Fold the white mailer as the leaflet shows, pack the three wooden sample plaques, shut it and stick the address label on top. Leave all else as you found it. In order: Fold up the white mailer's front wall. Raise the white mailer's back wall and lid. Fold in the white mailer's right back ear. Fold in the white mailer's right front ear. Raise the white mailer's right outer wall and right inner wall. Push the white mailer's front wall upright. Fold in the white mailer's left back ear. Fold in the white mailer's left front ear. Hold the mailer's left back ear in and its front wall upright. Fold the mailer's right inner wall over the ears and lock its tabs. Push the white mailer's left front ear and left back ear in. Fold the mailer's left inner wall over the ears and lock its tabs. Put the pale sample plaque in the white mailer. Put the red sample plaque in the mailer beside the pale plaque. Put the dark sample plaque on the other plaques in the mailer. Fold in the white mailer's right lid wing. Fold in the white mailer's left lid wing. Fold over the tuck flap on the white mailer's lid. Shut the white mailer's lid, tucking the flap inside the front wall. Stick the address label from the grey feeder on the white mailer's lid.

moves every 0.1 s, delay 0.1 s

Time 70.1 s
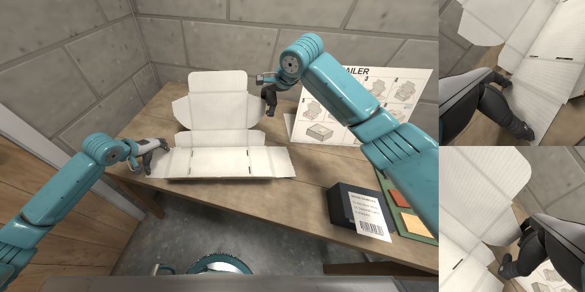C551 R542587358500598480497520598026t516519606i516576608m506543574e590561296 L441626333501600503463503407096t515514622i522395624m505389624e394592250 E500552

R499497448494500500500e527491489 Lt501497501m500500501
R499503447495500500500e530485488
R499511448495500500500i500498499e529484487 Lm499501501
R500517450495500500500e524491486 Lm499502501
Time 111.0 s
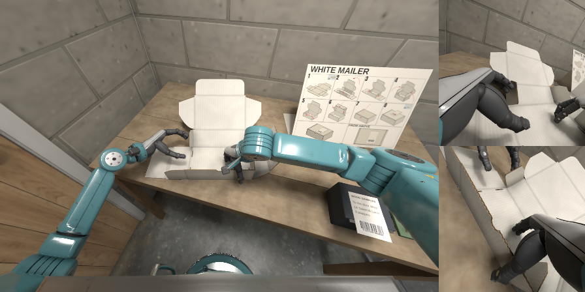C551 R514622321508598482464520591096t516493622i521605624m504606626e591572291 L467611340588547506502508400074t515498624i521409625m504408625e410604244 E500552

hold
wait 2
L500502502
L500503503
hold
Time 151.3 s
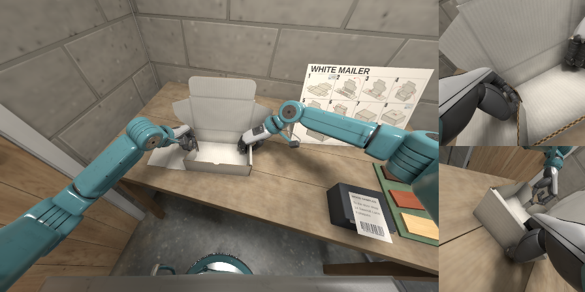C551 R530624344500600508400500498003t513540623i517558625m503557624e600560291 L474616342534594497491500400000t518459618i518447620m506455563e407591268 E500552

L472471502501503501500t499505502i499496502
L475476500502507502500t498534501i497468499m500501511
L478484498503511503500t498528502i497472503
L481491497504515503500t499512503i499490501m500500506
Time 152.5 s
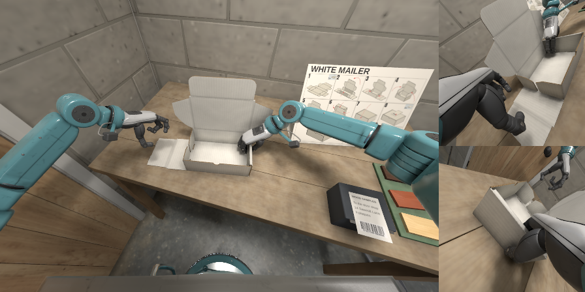C551 R530624344500600508400500498003t513540623i517558625m503557624e600560291 L448601339521598498440511421030t516485615i516423614m506457573e386575262 E500552

L487505496505518498500t499505496i499496496m500500502
L489508496505518497500t500503500i500498499m500500501
R501501500500499502500 L490509497506517496500t500495499i500506498m500500499
R501501500501498503500 L490511497506517495500t500501500i500499500m500500501
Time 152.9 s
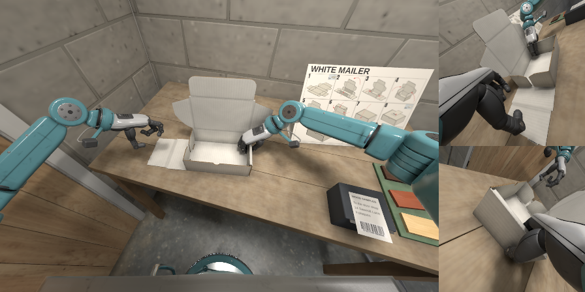C551 R530624344499600508400499498003t513540623i517558625m503557624e600561291 L442603337524597500421520442031t515485611i516421612m506457574e385576260 E500552

R502501500501497503500 L490511496506517494500t500496499i500504498m500500499
R502500500500497503500 L490511496506517494500t500503496i500497496m500500501
R502500500500497504500 L490512497506517494500t500498499i500501499
R501500500500498504500 L491512498506518494500t501492498i501507498m500500498
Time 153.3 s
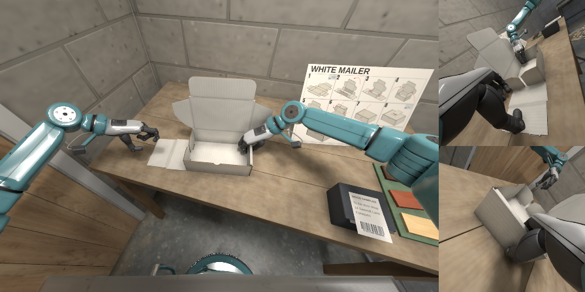C551 R531624344495599509400495494002t514540623i517558625m503557624e600562290 L438607335532595502412530463026t515482609i516425610m506457573e387578260 E500552

R501500500500498503500 L491511497506518495500t500501500i500502499m500500501
R501500500500497503500 L491511497506517495500t501496497i501506496m500500499
R501500500501497503500 L491511497505517495500t501503498i500496499m500500502
R501500500500498503500i502476489 L493509498504513496500t500502499
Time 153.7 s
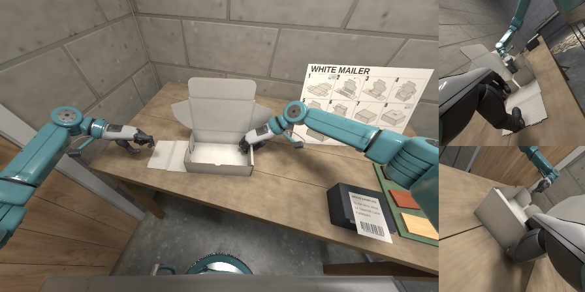C551 R531624344490599508401491491002t514540623i517559625m503557624e601563289 L435612334541591501409540489022t516480608i517428607m506457573e391579264 E500552

L497504499502506498500t500503500m500500501
Ri501477489
Rt501532482i499480491
hold
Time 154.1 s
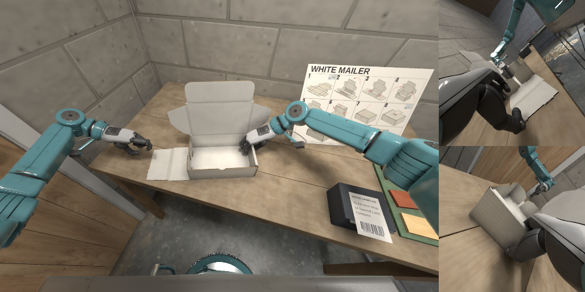C551 R531624343487599508401488489003t514541623i522558625m503558625e600564289 L433614333544590500410544501025t516481607i517425607m506457574e393579268 E500552

hold
Rt503533482i497483493
R500500499
R499500498
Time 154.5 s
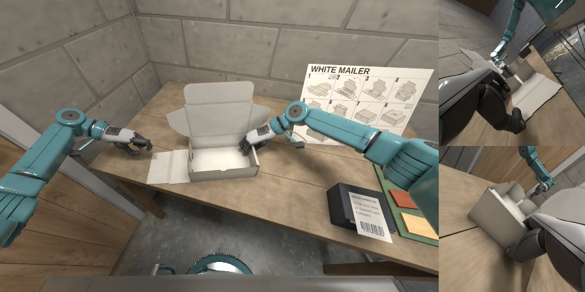C551 R531624344487599508401488489003t513540623i524558625m503558625e600564289 L433614333544590499410544501026t516482607i517425607m506457574e393579268 E500552

hold
hold
Rt504532482i497482492m502484491
R501500500500501503500
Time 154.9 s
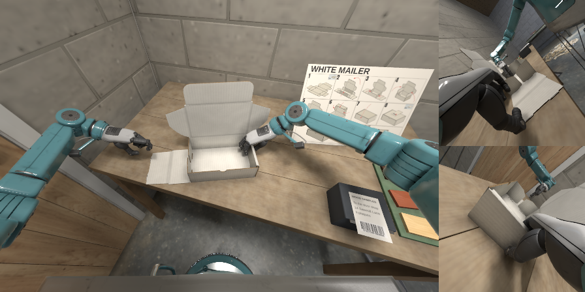C551 R531624343487599508401488489003t513541623i523558625m503559625e601564289 L433614333544590499410544501026t516482607i517425607m506457574e393579268 E500552

R502500500500502506500
R503500500500503508500
R503500500500503508500
R502500500500503508500e505505494
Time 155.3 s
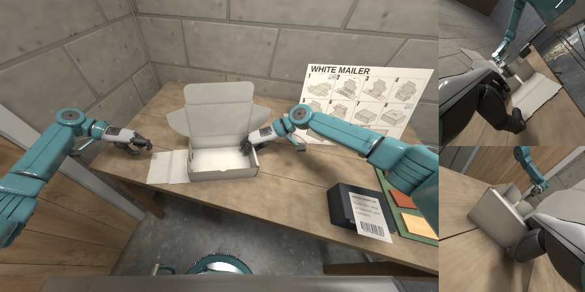C551 R532624343478597508403478493003t513541623i524558625m503559625e603567286 L433614333544590499410544501026t516482607i517425607m506457574e393579268 E500552

R502500501500503508500t505532483i496481492m502482490
R502500501499503508500
R502500500499502508500
R501501499500501505500i499478490m504484492
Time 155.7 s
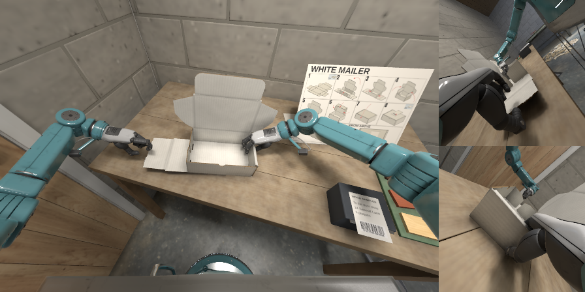C551 R532624343467594508405468497003t513541623i520560626m500558625e604569283 L433614333544590499410544501026t516482607i517425607m506457574e393579268 E500552

Ri500477489m504486492
hold
Rt506532482i496481491m503483490
hold
